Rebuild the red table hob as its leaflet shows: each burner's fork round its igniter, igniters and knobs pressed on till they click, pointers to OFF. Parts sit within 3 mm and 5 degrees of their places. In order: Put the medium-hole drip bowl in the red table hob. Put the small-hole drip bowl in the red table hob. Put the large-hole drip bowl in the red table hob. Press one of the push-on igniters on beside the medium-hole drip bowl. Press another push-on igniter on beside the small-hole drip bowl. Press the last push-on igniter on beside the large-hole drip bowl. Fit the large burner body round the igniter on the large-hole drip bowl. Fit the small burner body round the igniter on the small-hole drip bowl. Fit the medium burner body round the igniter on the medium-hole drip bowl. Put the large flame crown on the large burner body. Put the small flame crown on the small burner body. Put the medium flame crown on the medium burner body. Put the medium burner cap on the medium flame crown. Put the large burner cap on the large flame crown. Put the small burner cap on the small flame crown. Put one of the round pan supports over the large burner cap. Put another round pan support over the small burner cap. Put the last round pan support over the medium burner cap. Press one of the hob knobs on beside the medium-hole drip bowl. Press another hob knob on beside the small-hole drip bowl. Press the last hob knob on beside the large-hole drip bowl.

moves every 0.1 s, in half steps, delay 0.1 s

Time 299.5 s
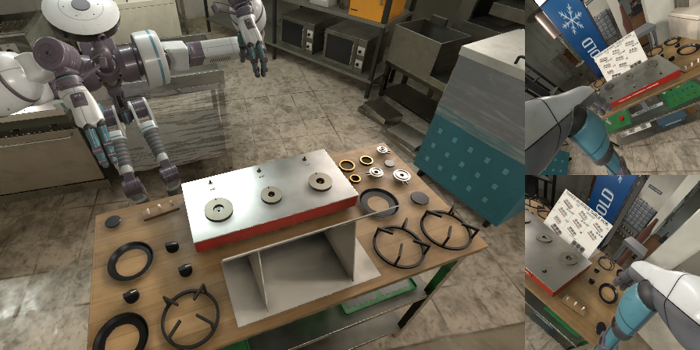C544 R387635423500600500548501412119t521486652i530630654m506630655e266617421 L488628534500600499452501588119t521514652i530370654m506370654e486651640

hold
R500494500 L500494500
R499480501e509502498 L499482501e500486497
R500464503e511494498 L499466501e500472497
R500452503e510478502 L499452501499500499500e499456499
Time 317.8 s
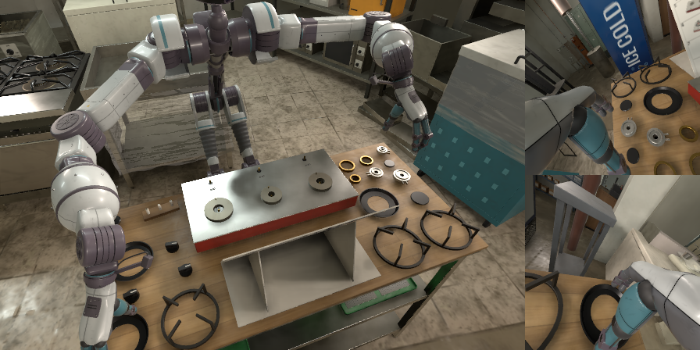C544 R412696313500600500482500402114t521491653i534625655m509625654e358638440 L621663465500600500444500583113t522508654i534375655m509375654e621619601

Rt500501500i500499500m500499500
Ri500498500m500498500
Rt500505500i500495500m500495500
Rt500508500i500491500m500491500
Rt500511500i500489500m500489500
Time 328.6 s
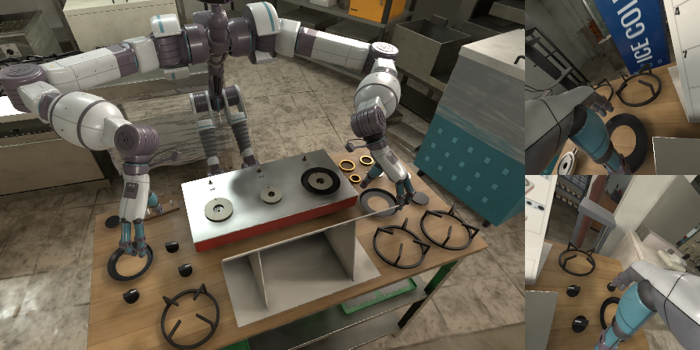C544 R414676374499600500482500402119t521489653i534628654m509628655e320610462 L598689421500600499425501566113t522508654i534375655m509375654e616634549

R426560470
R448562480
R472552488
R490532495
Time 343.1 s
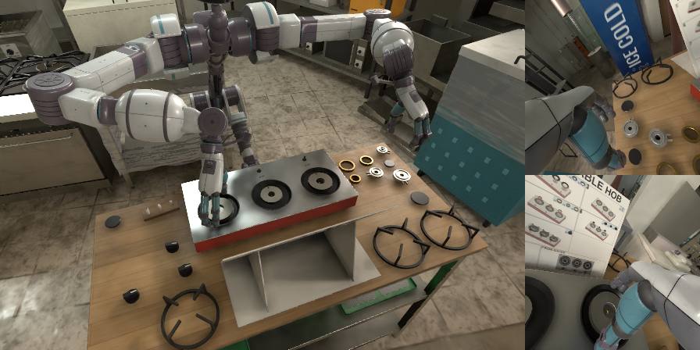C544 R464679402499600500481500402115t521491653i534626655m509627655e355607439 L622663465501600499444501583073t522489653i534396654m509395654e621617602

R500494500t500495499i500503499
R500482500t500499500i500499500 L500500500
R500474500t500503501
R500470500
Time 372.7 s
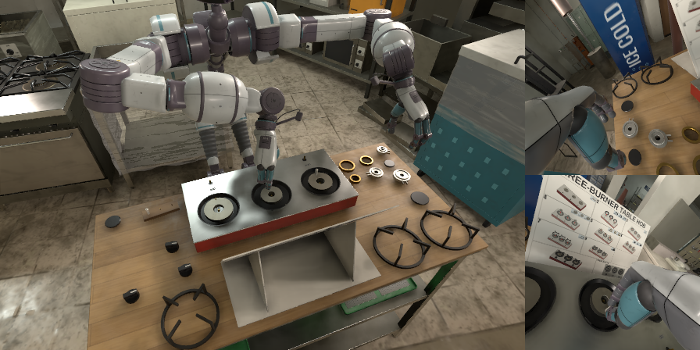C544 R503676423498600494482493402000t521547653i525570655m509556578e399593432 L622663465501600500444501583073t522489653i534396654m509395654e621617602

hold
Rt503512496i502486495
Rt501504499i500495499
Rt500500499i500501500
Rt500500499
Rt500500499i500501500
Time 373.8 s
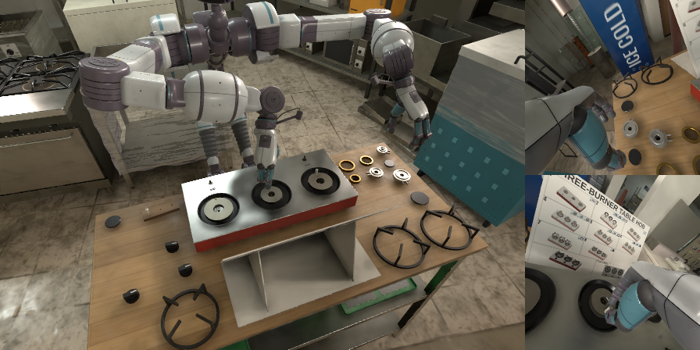C544 R503675423498600494482493402005t521540653i524577655m509555581e399592432 L622663465501600499444501583073t522489653i534396654m509395654e621617602

Ri499501500m500500504
Rm500500503
Rm499500503
hold
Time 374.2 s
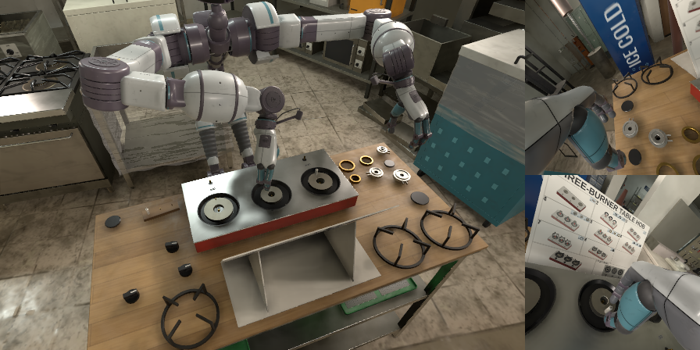C544 R503675423498600494482493402010t521537653i523579655m509555588e399592432 L622663465501600499444501583073t522489653i534396654m509395654e621617602

Rm500500503
R500496500m500500503 L500500497500496500500
R500480500 L505504487500478500500
R497462500m500500502 L511512476500458500500e506494451
R480452496 L511524468500444500500
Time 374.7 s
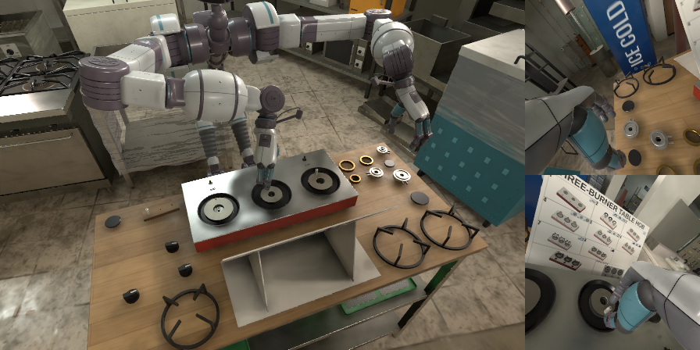C544 R503672423498600493482493402010t521537653i523579655m508555591e398590432 L622663463500600499436501577073t522489653i534396654m509395654e622617597

R458450495 L513534464500438500500
R428456493m500500501 L511546462501436499500
R407468491 L513554464500436497500
R394482489500500500500 L510568466500438497500
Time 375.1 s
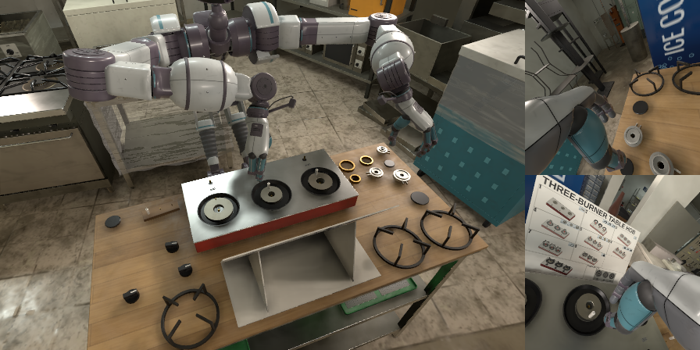C544 R492662422498600493482493402010t521537653i523579655m509555593e383586435 L625671456499600499409500541073t522489653i534396654m509395654e622618580

R391490489e386498529 L510578472501444499500e491520413
R391496489e387502534 L506574480503462497500e493516436
R393500490e387508539 L505558490503480497500
R393504490 L501534499501492499500
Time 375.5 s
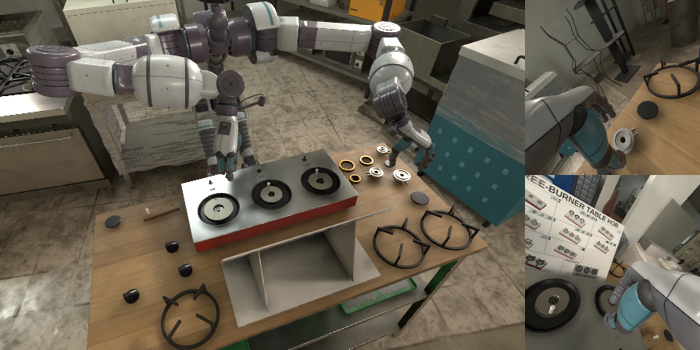C544 R469661419499600493482493402010t521537653i523579655m509555593e358587442 L627686450500600499400500509073t522489653i534396654m509395654e621622567

R393508490
R391512491 L499500501499500499500
R391514489499500501500e391530562
R393518487e397532568 L500500500
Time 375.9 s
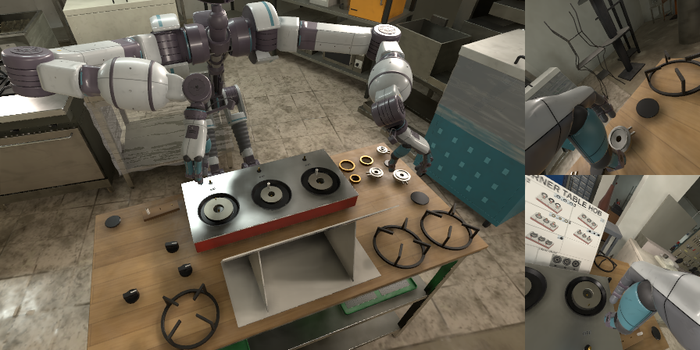C544 R446663417499600493482493402010t521537653i523579655m509555593e334593453 L627689451501600499400501507073t522489653i534396654m509395654e621623566

R394522489e399538574
R396526490e403544578
R397530492e412546581
R398536490 L500500500
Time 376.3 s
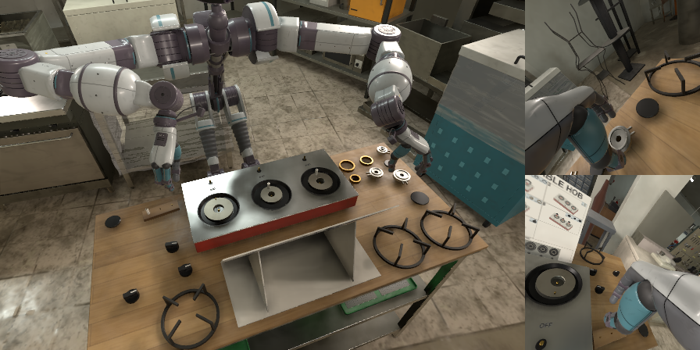C544 R424667415498600493482493402010t521537653i523579655m509555593e314602470 L627688451501600499400501507073t522489653i534396654m509395654e621623566

R401544490499502501500
R411554489
R424562491
R448560494
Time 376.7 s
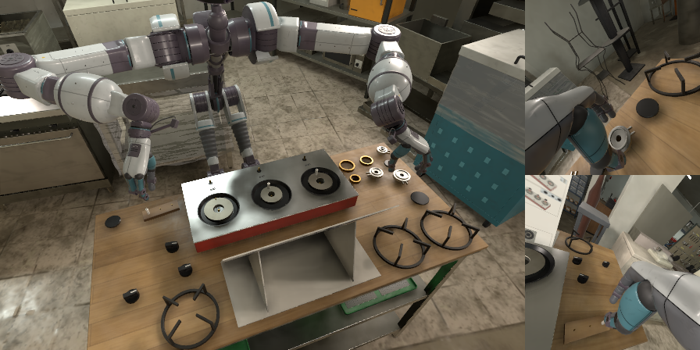C544 R404677413498600492481492402010t521537653i523579655m509555593e301612486 L627688451501600499400501507073t522489653i534396654m509395654e621623566

R472550496
R492530500
R499510501
hold
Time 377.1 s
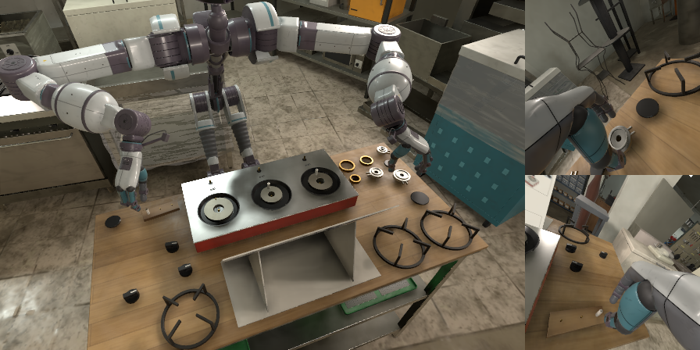C544 R399686412498600492481492402010t521537653i523579655m509555593e299615488 L627689451501600499400501507073t522489653i534396654m509395654e621623566

hold
hold
hold
R510512496
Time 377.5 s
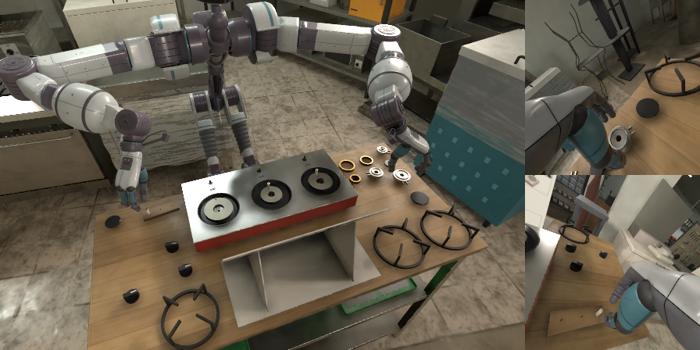C544 R399686412498600492481492402010t521537653i523579655m509555593e299615489 L627689451501600499400501507073t522489653i534396654m509395654e621623566

R520522495
R516528496
R506528497e505494487
R500522500
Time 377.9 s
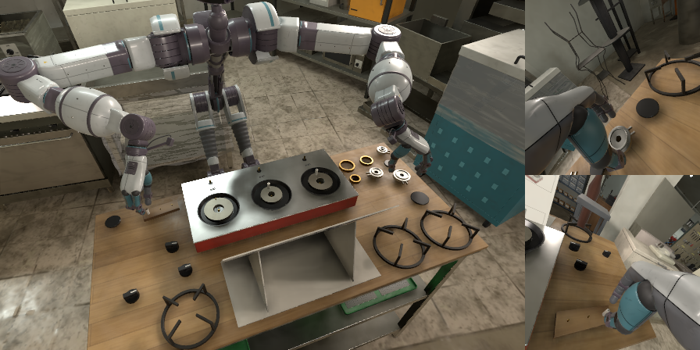C544 R401691412498600492481492402010t521537653i523579655m509555593e302614484 L627689450501600499400501507073t522489653i534396654m509395654e621623566

R500512500
R499508501
hold
hold
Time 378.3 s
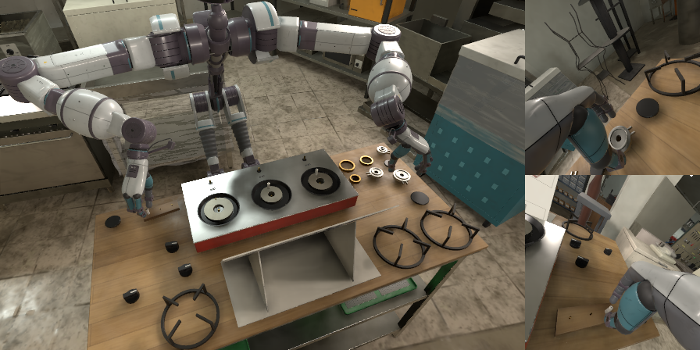C544 R401693412498600492481492402010t521537653i523579655m509555593e302614484 L627689451501600499400501507073t522489653i534396654m509395654e621623566

hold
Rt500504500i500497500
Rt500505500i500495500
Rt500505500
Rt500505500i501495500
Rt500504500i501495500
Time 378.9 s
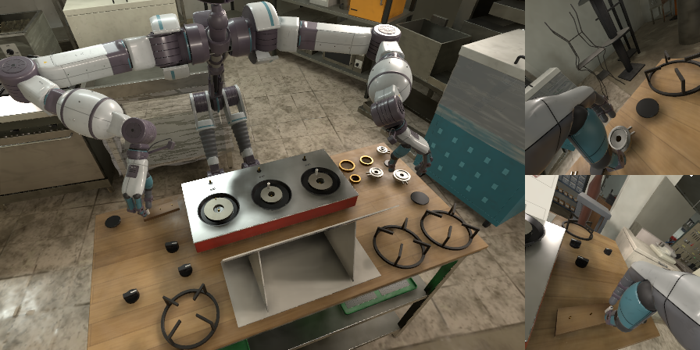C544 R401693412498600492481492402002t521542653i524575655m509555593e302614484 L627689451501600499400501507073t522489653i534396654m509395654e621623566

Rt500504500i501495500
Rt500505500i500495500
Rt500502499i500498499
Rt501506498i501495498m500500497
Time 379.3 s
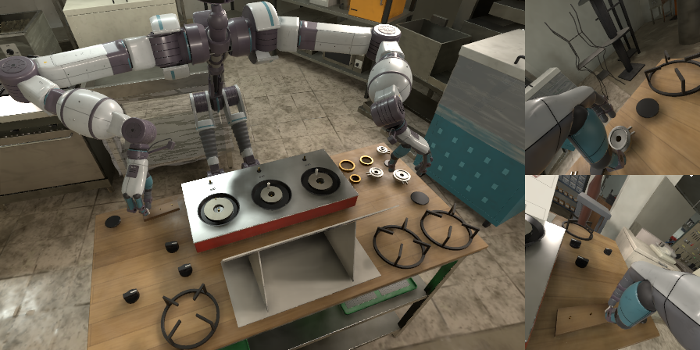C544 R401693412498600492481492402000t521545654i524571656m509555593e302614484 L627689451501600499400501507073t522489653i534396654m509395654e621623566

Rt501507497i501493497m500499496
Rt501508498m500500496
Rt501507498i501493498m500500496
Rm500500496
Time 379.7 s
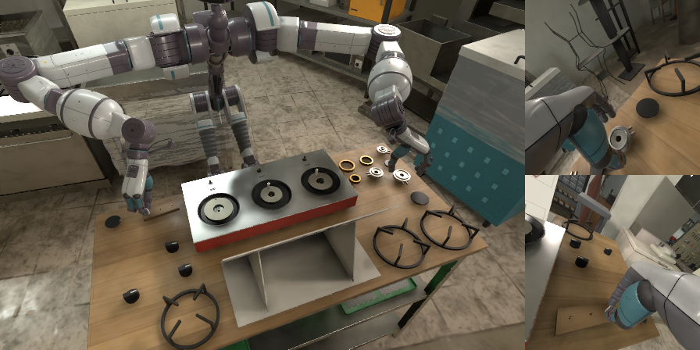C544 R401693412498600492481492402000t521546653i524570655m509555589e302614484 L627689451501600499400501507073t522489653i534396654m509395654e621623566

Rm500500496
hold
R500492500m500500496
R500480500
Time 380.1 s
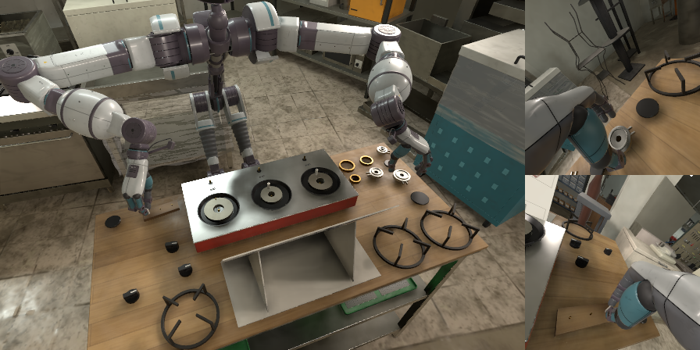C544 R401693412498600492481492402000t521546653i524570655m509555584e302614484 L627689451501600499400501507073t522489653i534396654m509395654e621623566

R504464499m500500496
R510448499
R530434500m500501498
R555426501
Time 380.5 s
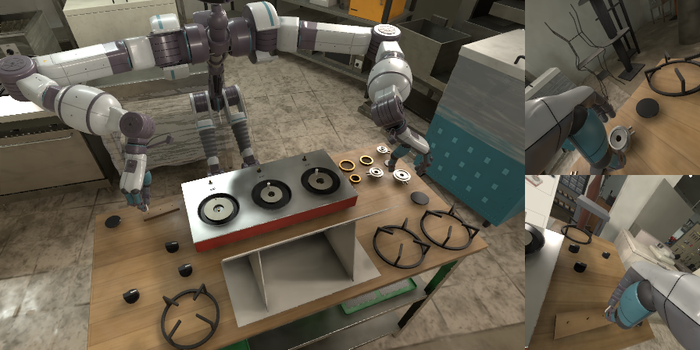C544 R403684411498600492481492402000t521546653i524570655m509555580e302612483 L627688451501600499400501507073t522489653i534396654m509395654e621623566

R579428500e554454431
R595440500e567444419
R603452497e584446411
R609462497e593446412
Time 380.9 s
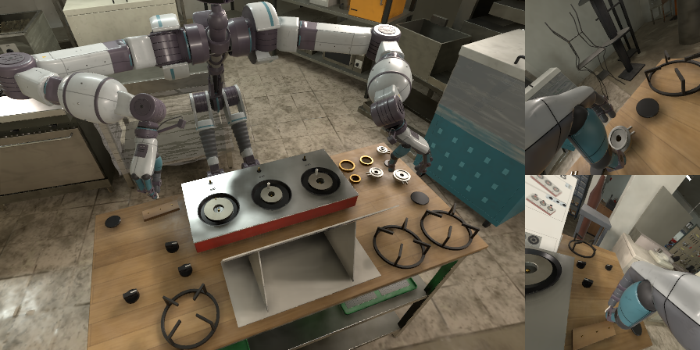C544 R420670412498600492481492402000t521546653i524570655m509556579e316602468 L627689451501600499400501507073t522489653i534396654m509395654e621623566

R612474497e598454415 L500504500
R613484499e604458421 L497518503500502500500
R613494499e606470426 L499526501
R609504500e610480434 L499530501
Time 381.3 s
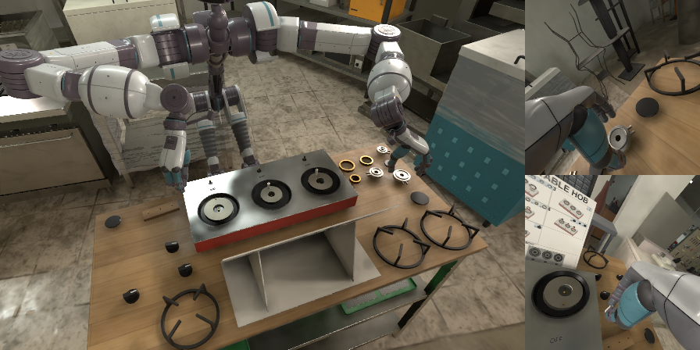C544 R443665411498600492481492402000t521546653i524570655m509556579e338593451 L627691451501600499400501508073t522489653i534396654m509395654e621624566

R591520501e588490448 L500524500
R559532500e561502466 L499518499
R530528500 L499508499
R510514499
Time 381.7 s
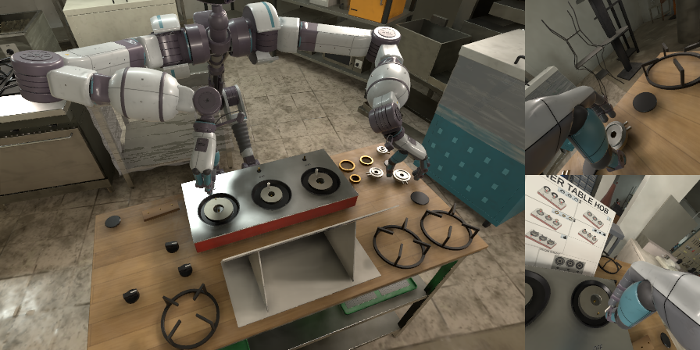C544 R460670411497600492481492402000t521546653i524570655m509556579e353593442 L627696451501600499400501507073t522489653i534396654m509395654e621625566

R500504500
hold
hold
hold
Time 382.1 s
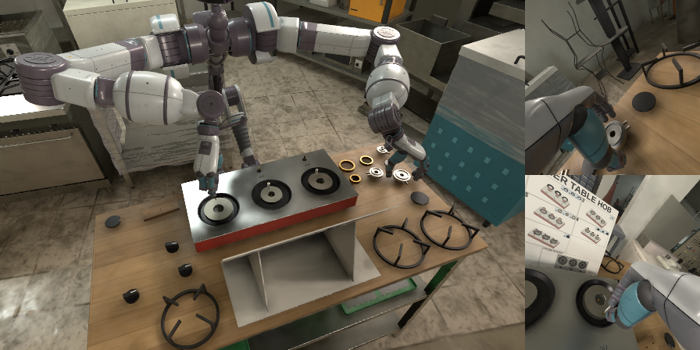C544 R460671411498600492481492402000t521546653i524570655m509556579e354593442 L627695451501600499400501508073t522489653i534396654m509395654e621625566

R500504500497500497500
R500506500496500496500
R500510500
R499512499
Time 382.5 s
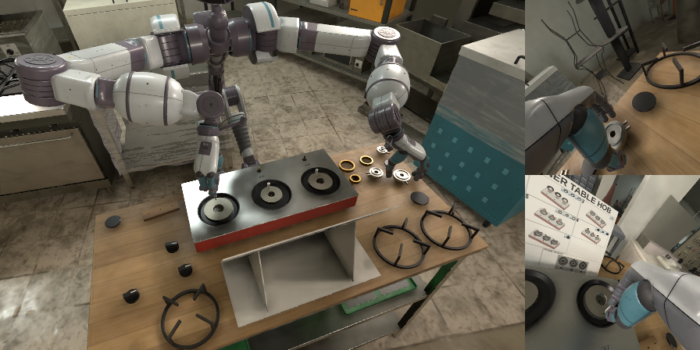C544 R460672411499600490481490402000t521546653i524570655m509556579e353594442 L627696451501600499400501508073t522489653i534396654m509395654e621625566

R500514500
R500512500
R500508500
hold
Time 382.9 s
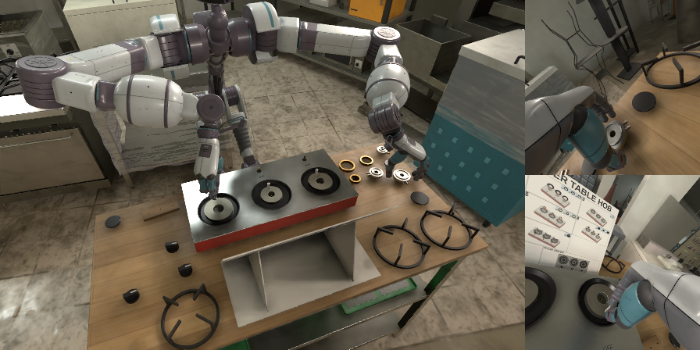C544 R460674411499600490481490402000t521546653i524570655m509556579e353596442 L627696451501600499400501508073t522489653i534396654m509395654e621625566

hold
hold
R501502499t502512496i502489496m500500501
Rt503518494i503483494
R500504500t503518494i503482493
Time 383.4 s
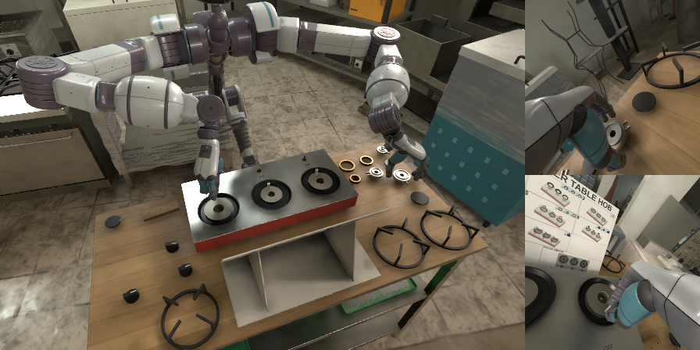C544 R461675411500600490481490402000t521546653i525570655m509556580e353596442 L627696451501600499400501508073t522489653i534396654m509395654e621625566

Rm500500499
R500504500
hold
R500504500
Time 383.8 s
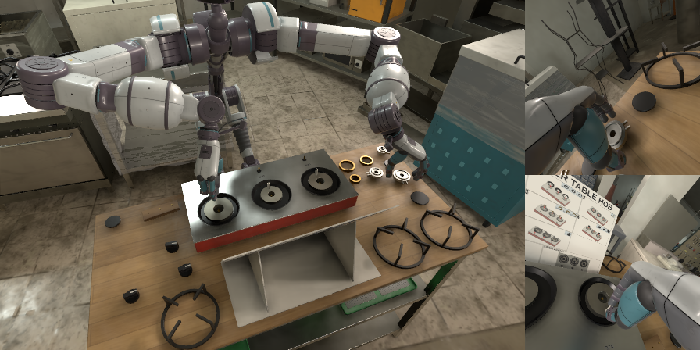C544 R461676411500600490481490402000t521546653i524569655m509556579e353596442 L627696451501600499400501508073t522489653i534396654m509395654e621625566

R500504500
R500506500
R500510500
R500514500 L500502500
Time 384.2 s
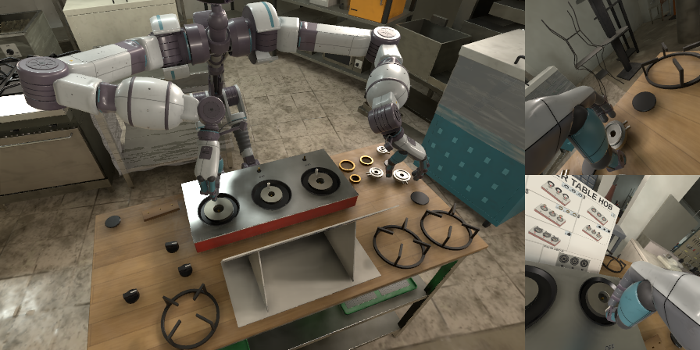C544 R461676411500599490481490402000t521546653i524569655m509556579e353596442 L627695451501600499400501508073t522489653i534396654m509395654e621625566

R500516500
R500520500
R499520499
R499518499
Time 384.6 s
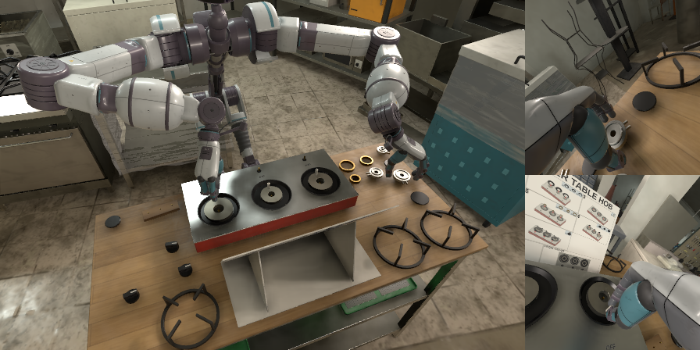C544 R461677411500599490481490402000t520547653i524569655m509556579e353597441 L627696451501600499400501508073t522489653i534396654m509395654e621625566

hold
hold
R500506500
R500498500
R500494500
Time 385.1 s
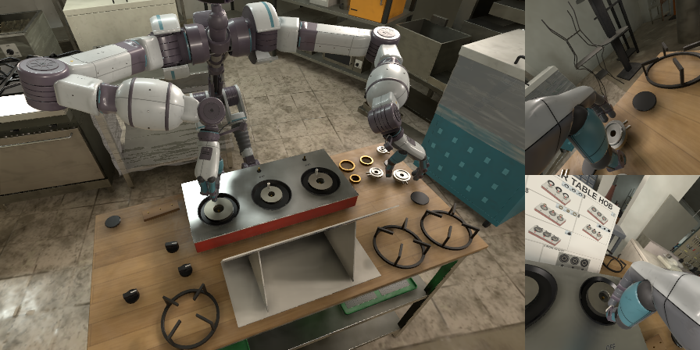C544 R461676411500599490481490402000t520547653i524569655m509556579e353597442 L627696451501600499400501508073t522489653i534396654m509395654e621625566

R500492500
R500492500
Rt505518494
hold
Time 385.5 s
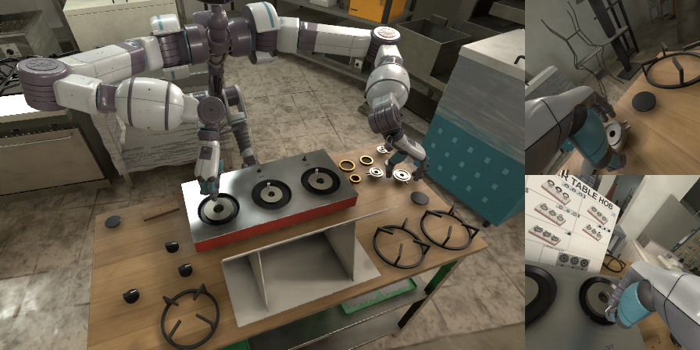C544 R461676411499600490481491402000t521546653i524569655m509556579e353597442 L627696451501600499400501508073t522489653i534396654m509395654e621625566

hold
Rt502510497i501491497 Lt500496500i500504500m500503500
Rt499500500i500500501 Lt500495500i500505500m500505500
Ri500501500 Lt500495500i500505500m500505500
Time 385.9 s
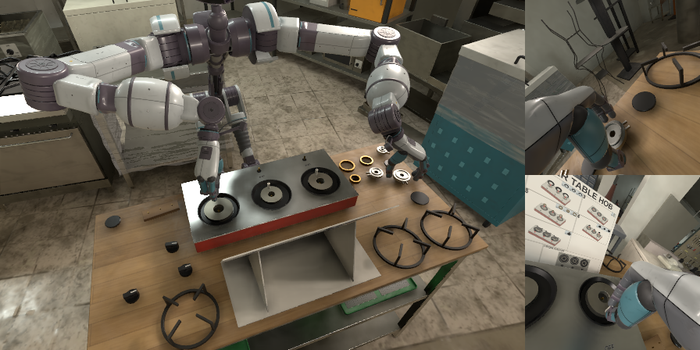C544 R461676411500600490481490402000t521545653i524570655m509556579e353597442 L627696451501600499400501508067t522486653i534399654m509398655e621625566

Rt500499500 Lt500496500i500505500m500505500
Ri500500499 Lt500496500i500505500m500505500
Rt501499499i500501499 Lt500496500i500505500m500505500
Rt501495499i500505499m500500501 Lt500496500i500505500m500505500
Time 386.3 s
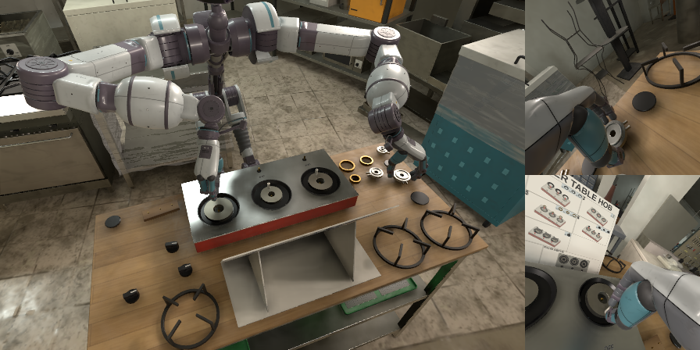C544 R461675411500600490481490402000t520544653i524571655m509556579e353596442 L627696451501600499400501508057t522482653i534405654m509404655e621625566

Rt501492500i499509500m500500502 Lt500501500i500505500m500505500
Rt501494501i499507501m500499508 Lt499500500i499500500m500501500
Rm500499505 Lt500495500i500501500m500501500
Rm500499508 Lt500489499i500502500m500502499
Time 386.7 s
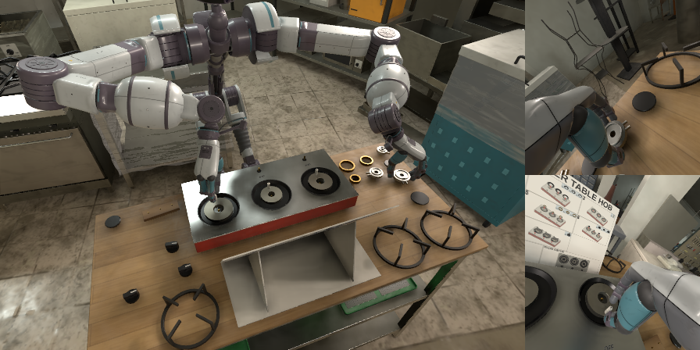C544 R461675411500600490481490402010t522537653i523580655m509555585e353596442 L627696451501600499400501508055t521482653i533407655m509406655e621625566

Rm500500507 Lt501486498i500505499m500504498
R500496500m500500506 Lt501488498m500505498
R500488500 Lt501488499i499507499m500507499
R500478500e498482504
